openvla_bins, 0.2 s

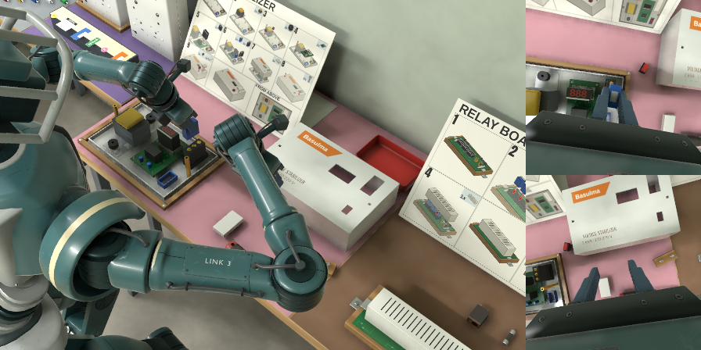R 8 1 1372, 28 36 89, 75 50 -44, 51. L -171 -116 1526, 31 38 87, 68 55 -48, 17. Base. Camera 1214, 0 -65 -76

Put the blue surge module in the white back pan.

128 128 128 128 128 128 119 104 149 113 128 123 122 1 128 128 128
